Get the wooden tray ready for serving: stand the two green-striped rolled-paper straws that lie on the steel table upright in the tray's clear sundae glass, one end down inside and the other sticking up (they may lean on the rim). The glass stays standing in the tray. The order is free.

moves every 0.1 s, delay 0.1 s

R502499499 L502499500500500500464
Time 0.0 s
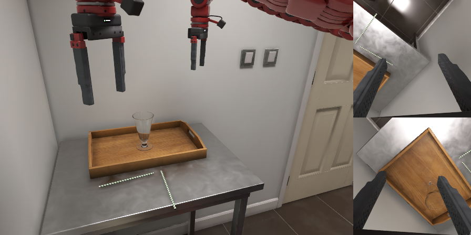C524 R522546482500600499456500410080e569481468 L467536359500600500456500410080e510474334

L500500505503498500500
L497501513506495501500
R501499500 L491503528514488501500
L485506544522479500500
L481510555529470497500e487530494
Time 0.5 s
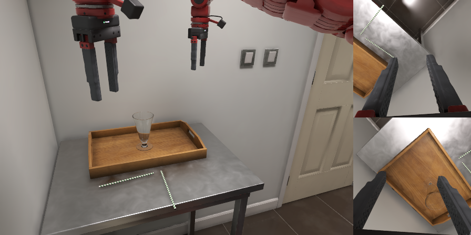C524 R522546482500600500456500410080e570481468 L465537365499600510464509407044e509476334

L479514557533464494500e490531489
L479520553534460490500
Re497500500 L481526543532458487500e498544484
R502498499 L487523531525466488500
Re498500500 L493514517515479492500e502534495
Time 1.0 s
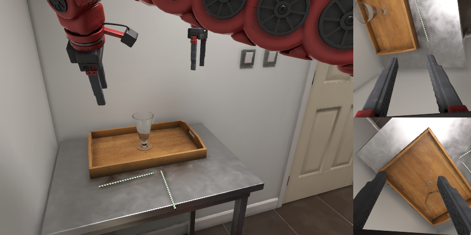C524 R522546482500600500456500410080e569481468 L457544385495588548512548413044e505490330

Re498499500 L498502507e501524501
Le498520505
L502502500501499500472
R502499500 L501515505506489494500e504531506
L498534510513475486500
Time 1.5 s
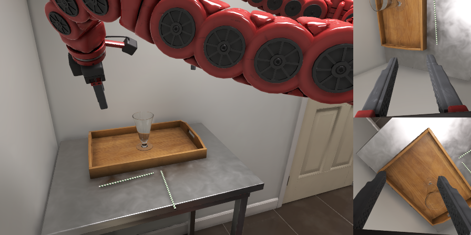C524 R522546482500600500456500410080e569481468 L455548390491581558532557424044e505501330

L501550512517465480500
L505560510517462477500
R501499499 L514563505515463477500
L521564502512466477500
L529563499509468478500
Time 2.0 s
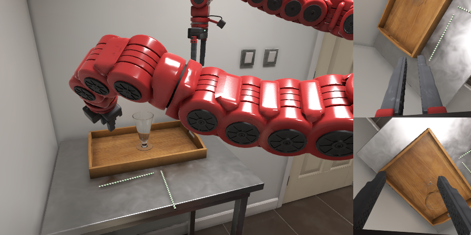C524 R522546482500600500456500410080e570481468 L456571394482571568577553465016e514528334

L535563498506471479500
R501499500 L543562497504473480500e553546537
L549560496503475481500
L556556496502478481500
L561553497500481482500
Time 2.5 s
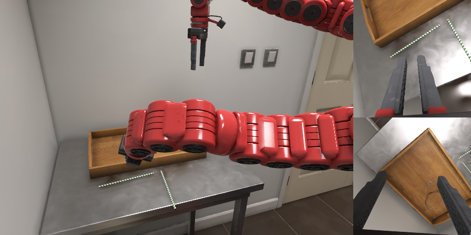C524 R522546482500600499456500410080e569481468 L473598392476571566596527506016e537552348

L561545498499484484500
L559537500498488487500
L547526500499492490500
L534516502499495493500
L518507501
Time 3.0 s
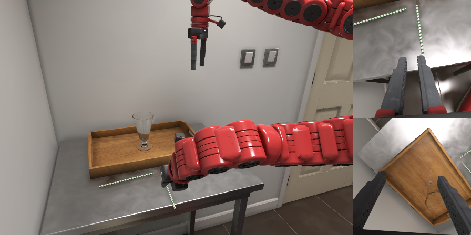C524 R522546482500600499456500410080e569481468 L497616391478577560596506527016e560562359

L508502501
hold
hold
hold
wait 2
L501497500
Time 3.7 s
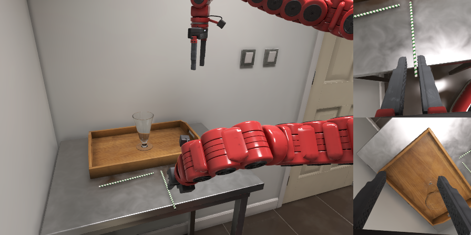C524 R522546482500600500456500410080e569481468 L500617392479577560596504528016e563562361

hold
hold
hold
L500504502
L499511506
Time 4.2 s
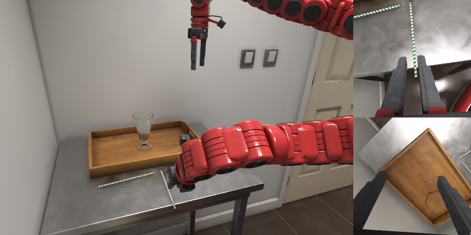C524 R522546482500600500456500410080e569481468 L500617392479577560596505528016e563562361

L497521511
L496528514
L494529513
L496528512
L496523508
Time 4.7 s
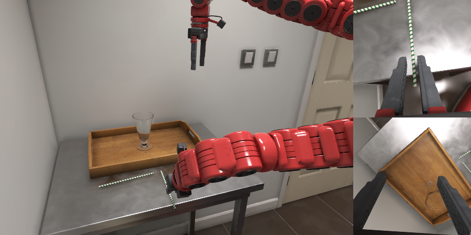C524 R522546482500600500456500410080e569481468 L499626397480577560596504528016e562566361

L498519505
L499513502
L500507500
hold
L500500499
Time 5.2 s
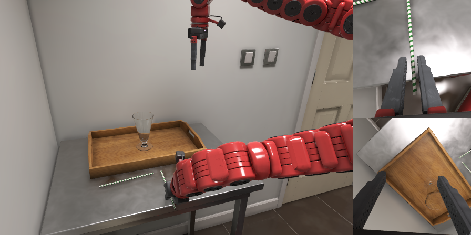C524 R522546482500600500456500410080e569481468 L498634399479577560596504528016e561569359

hold
L500499499500500500491
hold
hold
hold
L501499500
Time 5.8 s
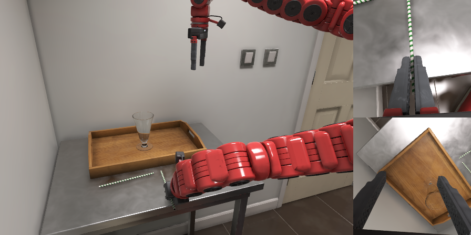C524 R522546482500600500456500410080e569481468 L498634399479577560596504528005e561569359

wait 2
L500493500
L500484501
L497469506499501502500
L495456512499504504500
L491446521497511512500
L487441528495518520500
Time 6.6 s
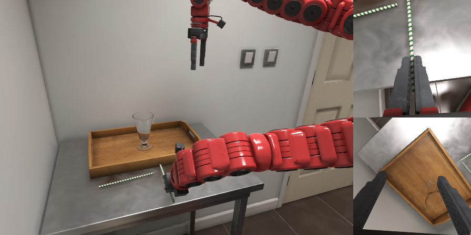C524 R522546482500600500456500410080e569481468 L497626401478577559596506527005e561565362

L484442534492525527500
L484445536490528531500
L482446537489529533500
L482448538488528533500
L481449540487528533500
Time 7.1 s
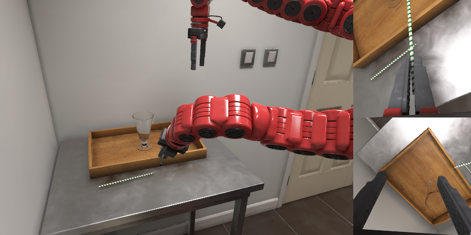C524 R522546482500600500456500410080e569481468 L490602415470575559590543491005e560556370

L480450541486527533500
L480452542485526532500
L479453542484525532500
L479454543482525533500
L478456543480525533500
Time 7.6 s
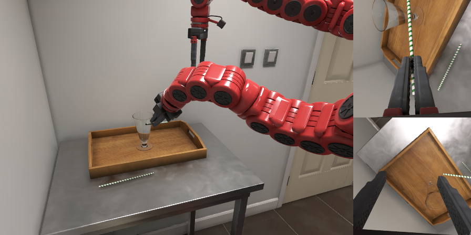C524 R522546483500600500456500410080e569481468 L481581433459570558549571449005e554550379

L478457543479525534500
L479462542477525533500
L479464541475525534500
L479467541474525533500
L480473538474523530500
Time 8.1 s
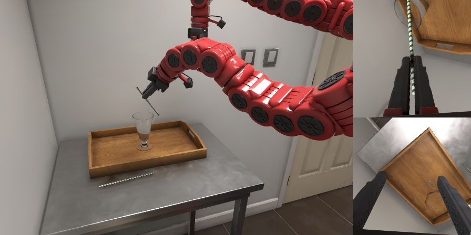C524 R522546483500600500456500410080e569481468 L473565450448565555495562422005e546539389

L481479536477519526500
L485486528484513518500
L490493520491507511500
L494497509
L498499503499501502500
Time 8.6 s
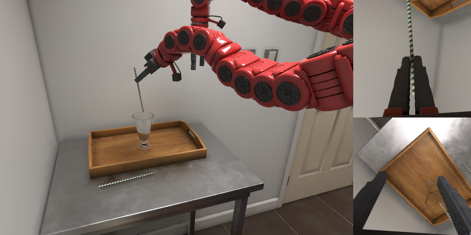C524 R522546483500600500456500410080e569481468 L464555468438561550453522415005e540528398

hold
hold
hold
hold
hold
hold
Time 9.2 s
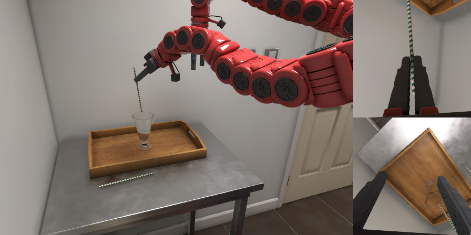C524 R522546483500600499456500410080e569481468 L464556469438560550452521415005e539527399

L501499498
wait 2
L501506498501500500500
L501515497502500499500
L501529497503500499500
L500538497
L501544498
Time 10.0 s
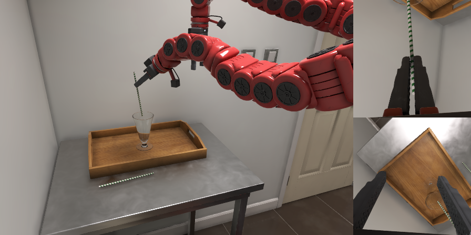C524 R522546483500600499456500410080e569481468 L464562468438560551452523415005e540531398

L502546498
L502544499
L501541498
L501533498
L501523498
